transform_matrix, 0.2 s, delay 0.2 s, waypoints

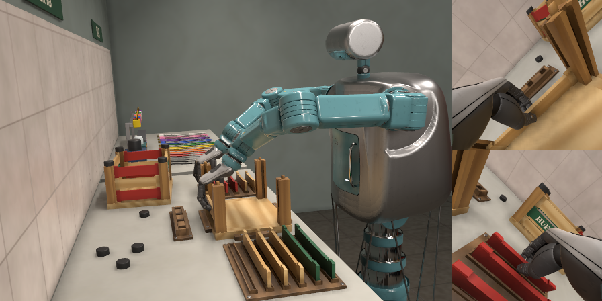R 559 -327 892, 11 0 -99, 99 1 11, 6, tips 15 36 125, 21 56 126, 4 56 126. L 578 2 904, 4 3 -100, -100 1 -4, 5, tips 15 -36 125, 21 -57 125, 5 -57 125. Base. Camera 735 1334 1338, -15 -97 -19, -98 17 -5
right matrix: -0.007 0.994 0.106 0.559 1.000 0.007 -0.003 -0.327 -0.004 0.106 -0.994 0.892; gripper: 0.006; thumb: 0.015 0.036 0.125; index: 0.021 0.056 0.126; middle: 0.004 0.056 0.126
left matrix: -0.008 -0.999 0.044 0.578 -0.999 0.010 0.031 0.002 -0.032 -0.044 -0.999 0.904; gripper: 0.005; thumb: 0.015 -0.036 0.125; index: 0.021 -0.057 0.125; middle: 0.005 -0.057 0.125
base: 0.000 0.000 0.000

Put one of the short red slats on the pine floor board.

right matrix: -0.007 0.994 0.105 0.560 1.000 0.007 -0.003 -0.328 -0.003 0.105 -0.994 0.898; gripper: 0.000; thumb: 0.016 0.048 0.121; index: 0.021 0.052 0.124; middle: 0.004 0.053 0.125
left matrix: -0.008 -0.999 0.044 0.577 -0.999 0.010 0.031 0.003 -0.032 -0.043 -0.999 0.925; gripper: 0.008; thumb: 0.015 -0.034 0.125; index: 0.021 -0.059 0.125; middle: 0.005 -0.059 0.125
